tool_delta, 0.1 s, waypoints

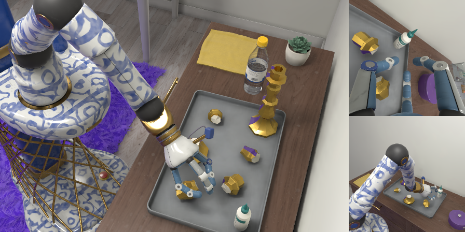R 81 925 520, 57 58 -59, -56 -25 -79, 33, tips 0 -28 145, 20 12 145, -20 12 145. Base. Camera 1835, 0 77 63, 100 0 0

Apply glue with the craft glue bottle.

R505484542498512534511t500497502i506503502m494503502 B500499500
